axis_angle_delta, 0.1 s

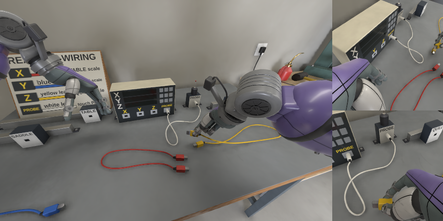R 497 -29 83, -17 53 -83, 88 -29 -37, 0, tips 19 54 121, 22 77 128, 5 40 64, -10 37 58. L 439 286 174, -49 -36 -79, -87 25 42, 96, tips 15 12 123, 21 -106 124, 4 -106 125, -13 -107 122. Base. Camera 205 16 380, 80 15 -58, 19 -98 0

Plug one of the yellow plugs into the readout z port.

right position: 0.8 1.7 0.4; rotation: 0.01 0.66 -0.75 9.4; thumb: 0.4 1.8 -1.0; index: -0.2 -2.0 -0.3; middle: 0.0 0.0 0.0; ring: 0.0 0.0 0.0
left position: 0.0 0.0 0.0; rotation: -0.95 -0.13 0.29 0.1
base: 0.0 0.0 0.0
